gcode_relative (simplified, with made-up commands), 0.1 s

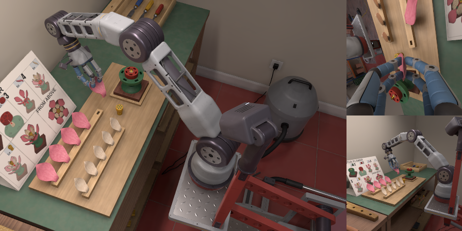R 833 -154 160, -53 16 -83, 80 -23 -55, 0, tips 18 -9 146, 18 7 146, -18 7 146, -18 -9 146. Base. Camera 356 687 1147, 11 -62 -78, -96 -28 9

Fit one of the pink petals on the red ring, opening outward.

G91 G1 X-9.6 Y-25.1 Z11.4 A0.0 B-0.4 C-6.3 S0.0
